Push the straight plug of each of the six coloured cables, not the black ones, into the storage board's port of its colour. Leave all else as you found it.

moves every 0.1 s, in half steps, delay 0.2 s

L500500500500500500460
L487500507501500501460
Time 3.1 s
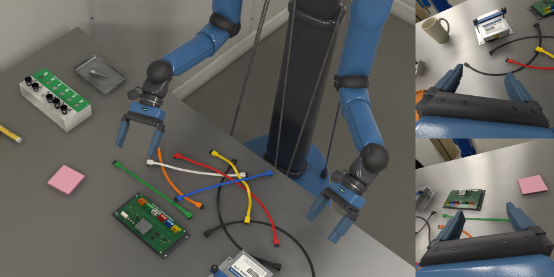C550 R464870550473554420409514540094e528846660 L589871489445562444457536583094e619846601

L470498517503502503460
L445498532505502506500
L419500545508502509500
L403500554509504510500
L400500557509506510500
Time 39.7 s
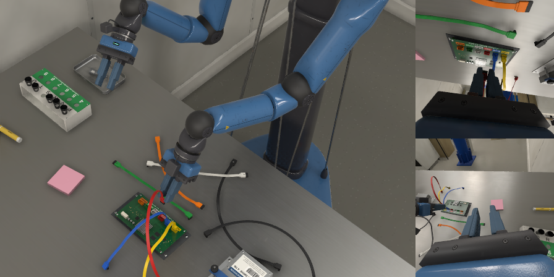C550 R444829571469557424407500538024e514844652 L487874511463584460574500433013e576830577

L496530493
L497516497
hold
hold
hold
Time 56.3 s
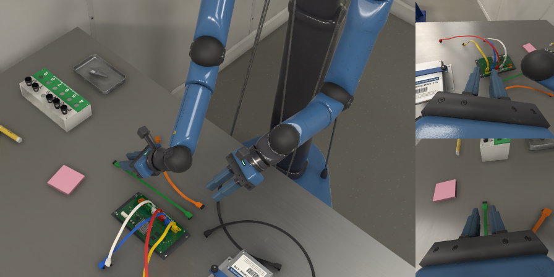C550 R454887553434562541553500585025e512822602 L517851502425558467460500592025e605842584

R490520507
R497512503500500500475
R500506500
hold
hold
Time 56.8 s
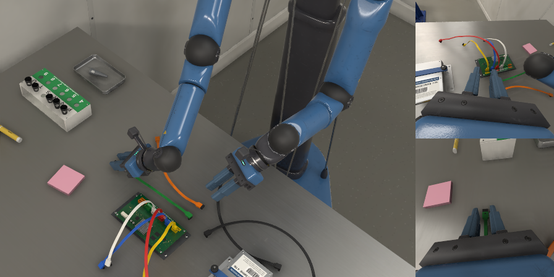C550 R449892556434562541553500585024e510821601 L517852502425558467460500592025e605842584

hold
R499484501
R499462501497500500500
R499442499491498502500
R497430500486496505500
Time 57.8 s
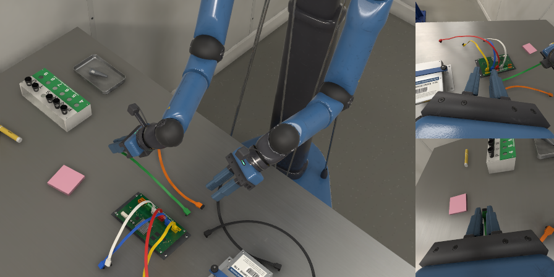C550 R449871556430566528549516586013e514832616 L517851502425558467460500592025e605842584

R486384497433512513500
R485396495420518508500
R489426494414528495500
R496468493416536480500
R499500493419542468500
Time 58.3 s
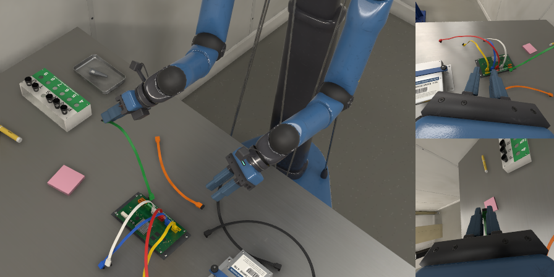C550 R446840555424565496551563558013e515837625 L517852502425558467460500592025e605842584

R503520494425544460500
R506530495428546455500
R509530495430548451500
R519536485436550448500
R532546470441550445500
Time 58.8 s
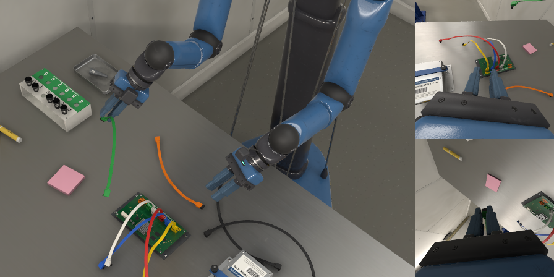C550 R446840553440574471580557479013e512839630 L517852502425558467460500592025e605842584

R550550448456538459500
R568552432475522476500
R578552425489510488500
R580548421
R578550422
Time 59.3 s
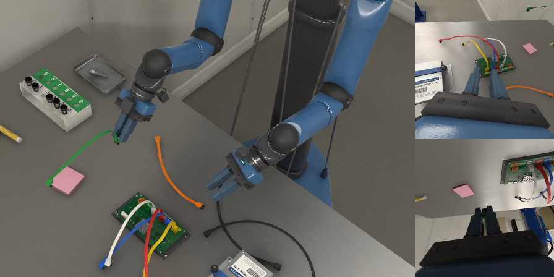C550 R457852543458579455575502434013e514840633 L517851502425558467460500592025e605842584

R572556428
R549566441
R524578459
R507574475
R498558486
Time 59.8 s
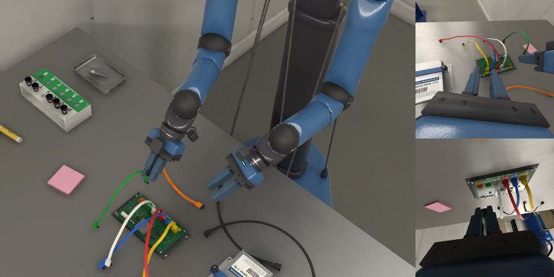C550 R476868523458579455574500432013e519838625 L517852502425558467460500592025e605842584

R495542491
R493532493
R494520497
hold
hold
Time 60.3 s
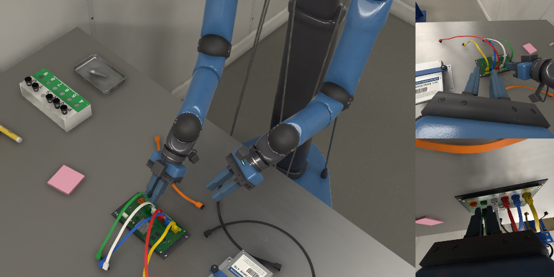C550 R476884518459579454574500433013e519837622 L517852502425558467460500592025e605842584

hold
hold
hold
hold
hold
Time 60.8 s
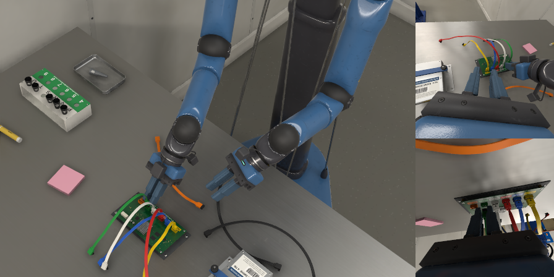C550 R476885518459579454574500433013e519837622 L517852502425558467460500592025e605842584

R500502500
R501506501500500503500
R501508501
R500508500
R500510500
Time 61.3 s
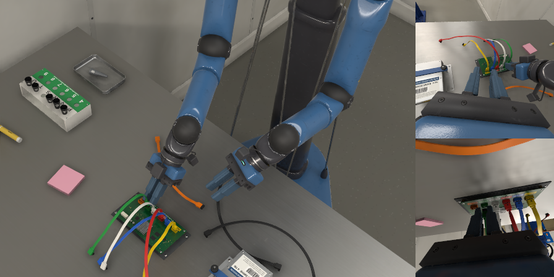C550 R476886518458578454574501433013e519837622 L517852502425558467460500592025e605842584

R501514501
R501518501
R503524503
R503528503
R504530504
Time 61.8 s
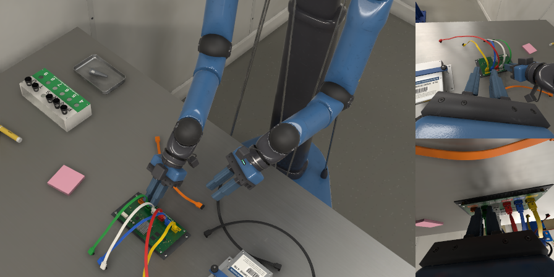C550 R476887518457577453574501433013e519837623 L518851503425558467460500592025e605842584

R503526503
R501524504506500497500
R500514503
R500506500
R500504500
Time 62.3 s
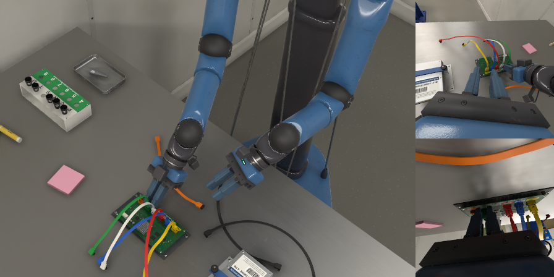C550 R476889518456576453574501433013e519837623 L518851503425558467460500592025e605842584

hold
hold
R500500500
R500496500500500500500
hold
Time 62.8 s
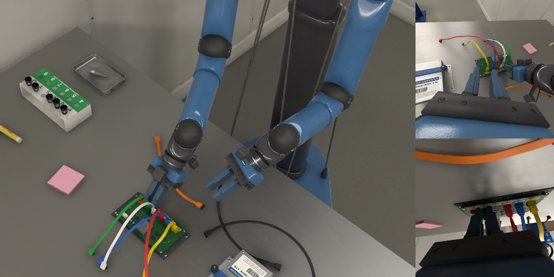C550 R476889518457578454574502433013e519837622 L518851502425558467460500592025e605842584

hold
hold
R500498500499500501510
R500498500499500501503
R501496501 L501502501500502500500
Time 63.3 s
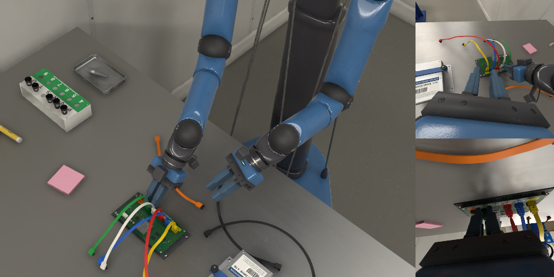C550 R476889518457578455574502433013e519837622 L517851502425558467460500592025e605842584

R512486510 L504516510500514497500
R523470519 L509532522502530493500
R530456532 L516552535503550492500
R532442538497502494500 L519570545503566494500
R523426536487514471500 L519580547501566501500
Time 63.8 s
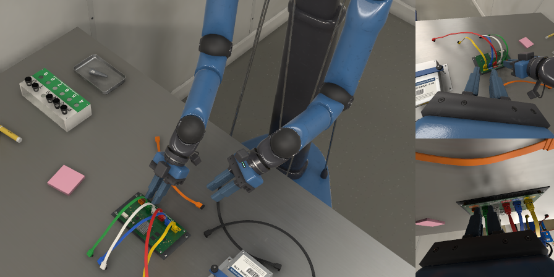C550 R479884521456577454574502433016e521839628 L518857506423561481476500597025e606842581

R509414533475528447509 L517582542501558507500
R495414527472538431500 L512576530501542507500
R489420521472542422500 L506564519501524504500
R487422518475542417500 L504546510500512503500
R487420518481542414500 L505528506499506501500
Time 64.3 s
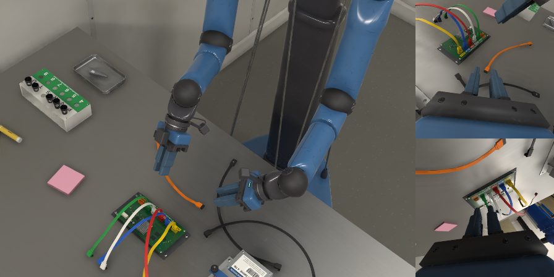C550 R483864530476582448554467423016e519841633 L523877516421558520525500597025e605840575

R487418518486540415500 L503512503500502500500
R487418518491540413500 L500504500
R485420516496538411500
R484420518501534409500
R485418519506530410500
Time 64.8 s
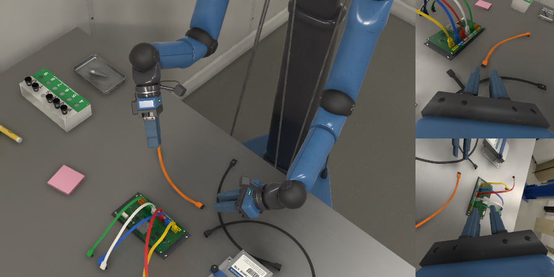C550 R479840535521573435472441425025e505837630 L523884517422557525531500595025e604839573

R487418518511526408500
R487420518515524407500
R487422518518518410500
R489430515519512420500
R491442514518508434500
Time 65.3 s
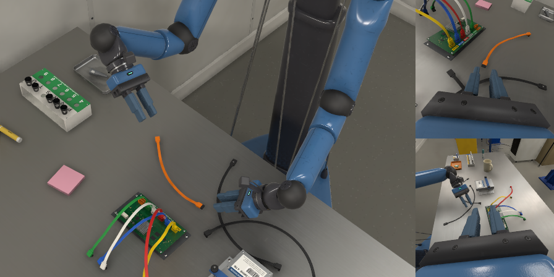C550 R475818540556544430423499437025e492831628 L523884517422557525531500595025e604839573

R494458508513504452500
R497472506508502471500
R500488503503502486500
hold
hold
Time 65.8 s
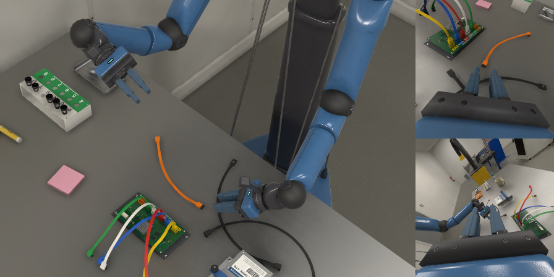C550 R473806543569524432429543444025e487829628 L523884517422557525531500595025e604839573

hold
L484506506
L466512513
L453516517
L448522518
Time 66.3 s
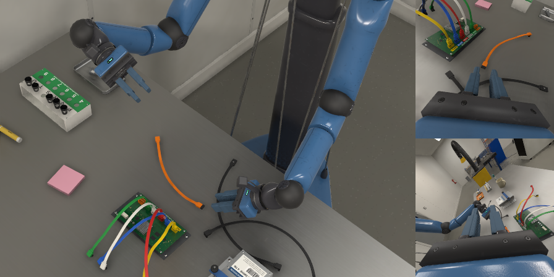C550 R473805543569523431430544444025e488829628 L521885518422557525531499595025e604839573

L460524513499498499500
R500498500 L477522508
L490518504
L499510501499500501475
L501504501
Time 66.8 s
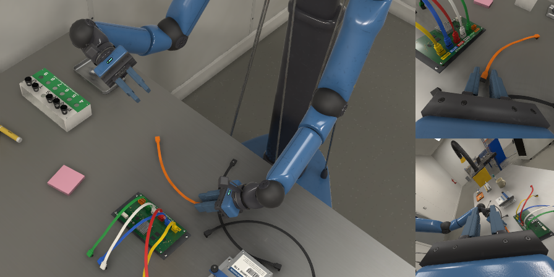C550 R473805543569523431430544444025e488829628 L510891522422558525530500595025e599838572

L500502500500500500500
hold
hold
hold
L500498500
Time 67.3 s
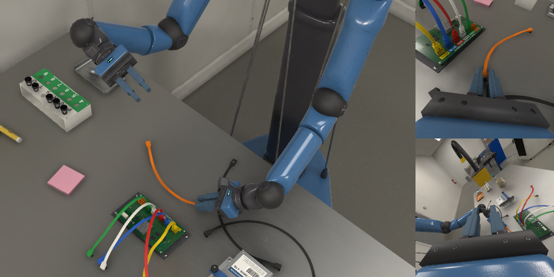C550 R473805543569523431430544444025e488829628 L510892522422557525530500595014e598837572

R500500500 L500480500
L497454503499502501500
L494426511494508505500
L489404518490512509500
L484392523487516512500
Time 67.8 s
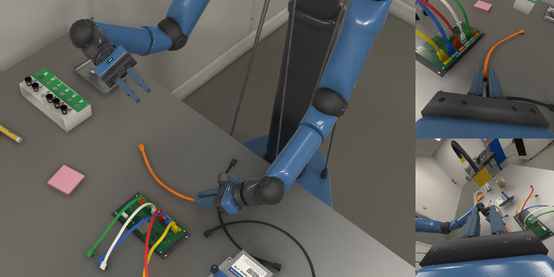C550 R473805543569523431430544444025e488829628 L510885522422557525531502595014e599838573

L479386527484520515500
L475386534479524519500
L472390540474530524500
L466394545468534533500
L463396548460536539500
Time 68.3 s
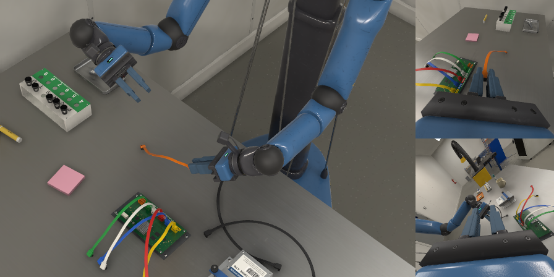C550 R473805543569523431430544444025e488829628 L503852531419550531548527583014e598839575

L467408541451540548500
L473422530443542556500
L485446511440540561500
L498468491439536564500
L506482480438530568500
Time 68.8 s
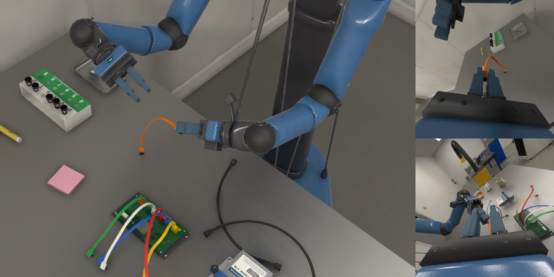C550 R473805543569523431430544444025e488829628 L495829540414529543545582535014e594837573

L508488476436524570500
L508490476436518570500
R503502500 L508490479436512572500
R513510493499496499500 L507490478438506574500
R527522486496492498500 L507490478439502573500
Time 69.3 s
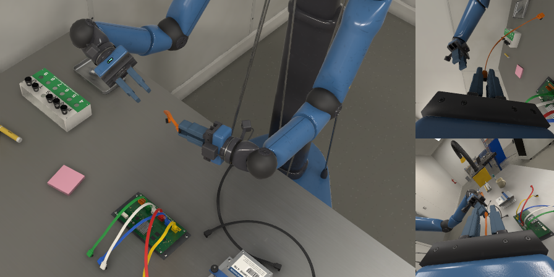C550 R474806543569523431430544444025e488829628 L497825534415500553483595472014e593834568

R543534476496490498500 L508492479446496566500
R551538469497486500500 L508494482455494555500
R551534469500484500500 L505496487469494540500
R544526473503486500500 L502496493481496526500
R531518480504490502500 L501498499490496512500
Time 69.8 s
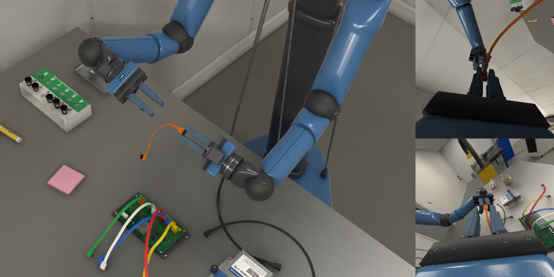C550 R485814536577521439437543435025e493830625 L499823528420479556442550436014e591831562

R520512487503492503500
R512506495 L501500501500500500500
R504502499
hold
hold
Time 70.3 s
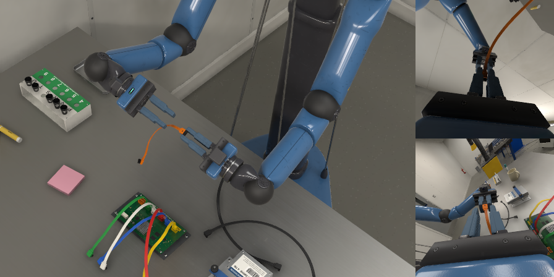C550 R490817533580523444441544432025e493829622 L499823528420476555440544433014e591831562

hold
hold
hold
hold
hold
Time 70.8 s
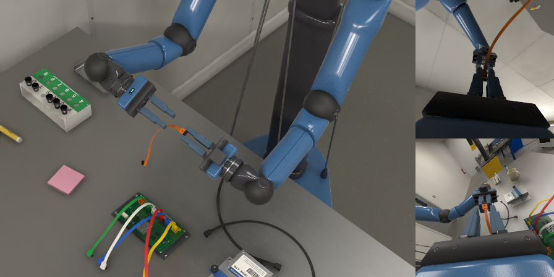C550 R490817533580523444441544433025e494829622 L499823528420477555440544433014e591830562

R516504491
R529508481501498501500
R532510479503496503500 L500498500
R529510481
R520506487
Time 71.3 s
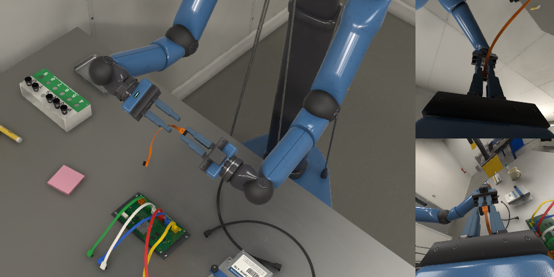C550 R494819530580524445441544432025e495830621 L499823528420477555440544433014e591830562

R513502493500500500475
hold
R500500500
hold
hold
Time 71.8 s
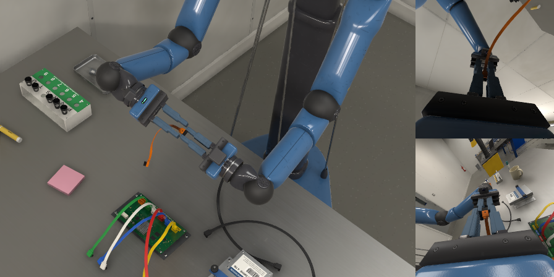C550 R498820527581524446441544432025e497830620 L499823528420477555440544433014e591830562

hold
L500500500500500500511
hold
hold
hold
R497498503 L504500499
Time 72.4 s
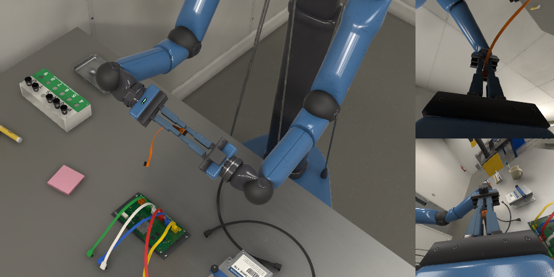C550 R498820527581524446441544432013e497830620 L499823528420477555441544433016e591830562

R485498511497500506500 L520504487
R474500516494500517500 L536510475502500496500
R474514510484496539500 L542512466517502474500
R477526502475490564500 L541512465533502450500
R478536496470484579500 L529508470546498435500
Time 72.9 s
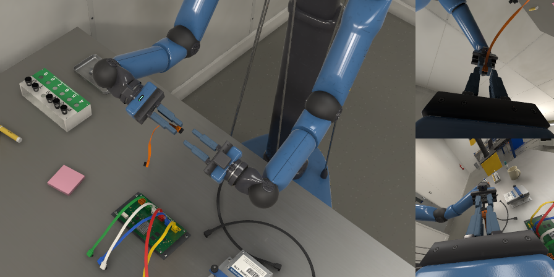C550 R494821529578530445438535430013e495829620 L504824524419479555442548434025e594831560

R478538496471480587500 L515504478555492427500
R478540496474476590500 L509502481562484426500
R475540496478470588500 L509502481564474428500
R475540496484466589500 L509504483564468433500
R476540495489462589500 L508504482566462439500
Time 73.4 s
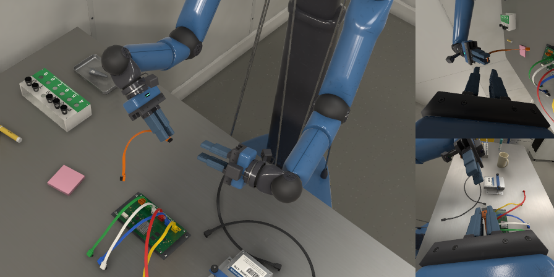C550 R488830528553563444448472419013e498830619 L510826517411505546488593466025e598832561

R478540496494460588500 L509502481566454445500
R476540495499458588500 L509502481566448450500
R476540495506456587500 L509504481565442456500
R475542496512456584500 L509504481565436462500
R475552496518458581500 L509502481563430471500
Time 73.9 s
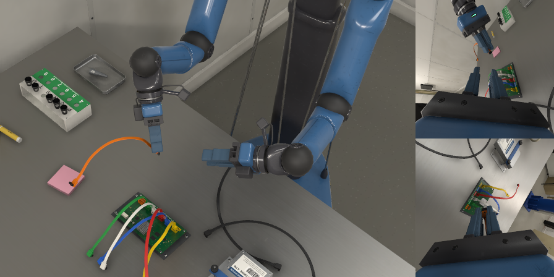C550 R481842527504586449527450418013e509833619 L513827511410538520543580542025e600835566

R475566493521460576500 L509502481562426478500
R479584489518472554500 L509504483561424487500
R485596489512484530500 L508504482557422494500
R488596490504492513500 L506502483548430502500
R491592490500498503500 L506502486538440506500
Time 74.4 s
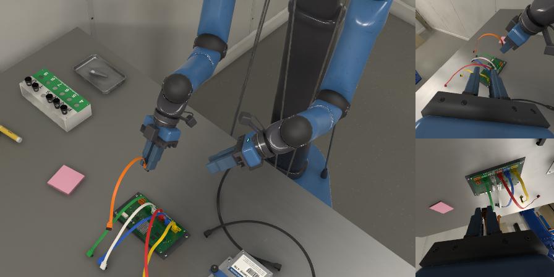C550 R475858525465583457572494431013e516836622 L516828506416554490511534594025e600838571

R492576491 L506502489527456505500
R492556491 L503502494517472506500
R493540493 L503500497508486503500
R496530493
R497516497
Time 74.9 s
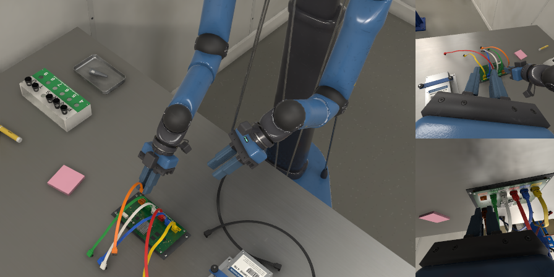C550 R471881522462582458574500433013e517837623 L517829503425557468461500592025e600839576

hold
R501500501
hold
hold
hold
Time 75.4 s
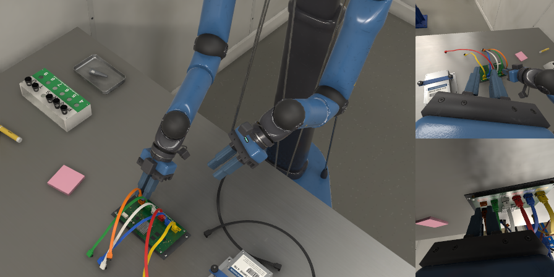C550 R471885521462582457574500433013e516836623 L517829503425558468461500592025e600839576

R500504500497500503500
R499510501497500506500
R500510503
R501508501499500501500
R500510500
R501514501
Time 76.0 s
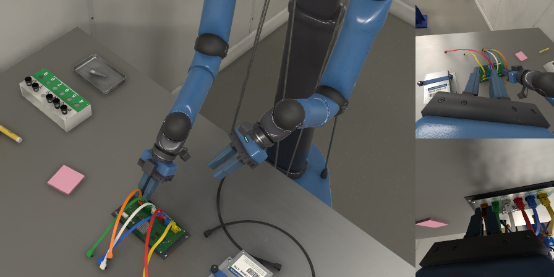C550 R471886521460581456574500433013e517837624 L517829503425558468461500592025e600839576

R503518503
R503524503 L499500499500498500500
R504530504
R504532504
hold
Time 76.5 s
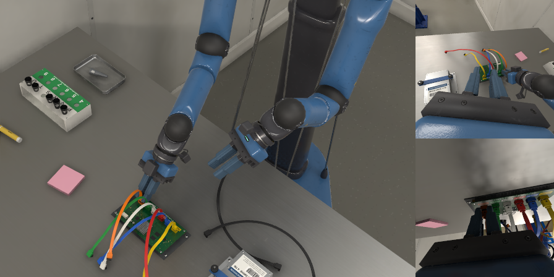C550 R471888521459579455574500433013e517837624 L518829503425558467460500592025e600839576

hold
R503518503
R501510501
R501508501 L497502497
hold
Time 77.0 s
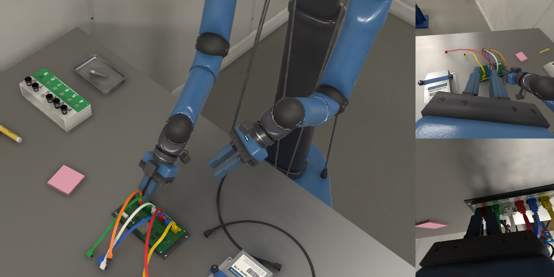C550 R471888521459579454574500433013e517837624 L518829503425558467460500592025e600839576

hold
R501502501501500499500
R500496500500500500500
hold
L501498501
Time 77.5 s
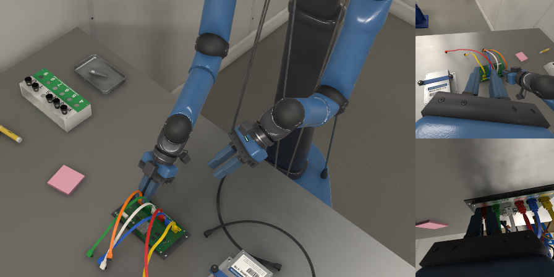C550 R471888521459580455574500433013e517837624 L517829503425558467460500592025e600839576

hold
R500498500499500501510
R500498500499500501503
R501496501
R509484510500500500500
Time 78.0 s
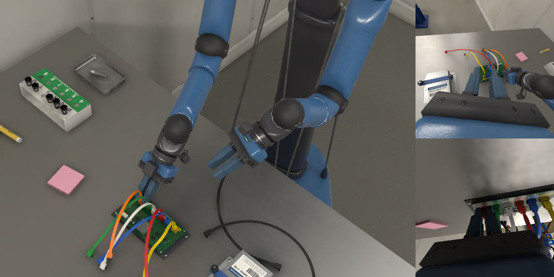C550 R471888521459579455574500433013e517837624 L517829503425558467460500592025e600839576

R523472519
R531456531
R535444538
R543434547
R550428554500500500524
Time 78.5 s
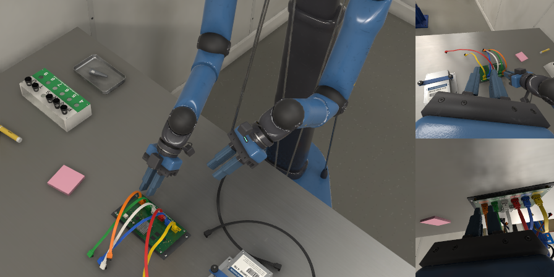C550 R475882525459579455574500433016e519839629 L517829502425558467460500592025e600839576

R546434553
R539446545
R530462532
R518476519
R508488509
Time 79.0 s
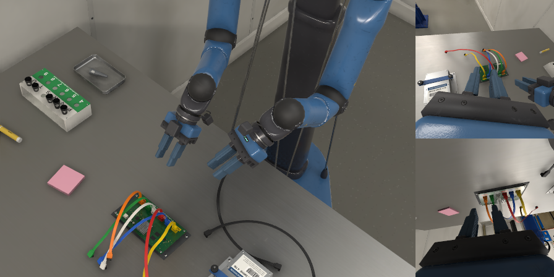C550 R487864539459579454574500433039e524843640 L517829503425558467460500592025e600839576

hold
R500500500
hold
hold
hold
